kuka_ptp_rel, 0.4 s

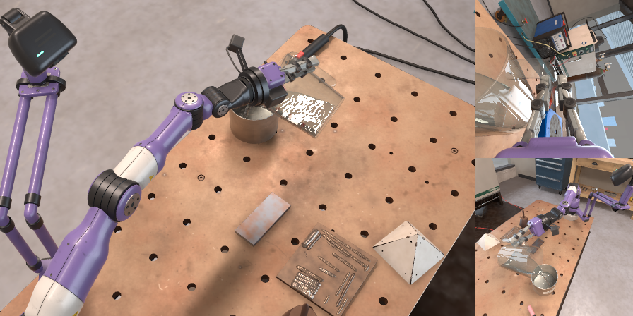R joints -53 59 42 26 -2 -68, 473 445 254, 88 45 -14, 25 -20 95, 9. Camera 263 -277 1001, 6 58 -82, 99 -12 -1

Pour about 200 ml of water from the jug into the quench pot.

PTP_REL {A1 0.34, A2 0.00, A3 0.13, A4 -0.39, A5 0.10, A6 0.43}
GRIP(0.0)
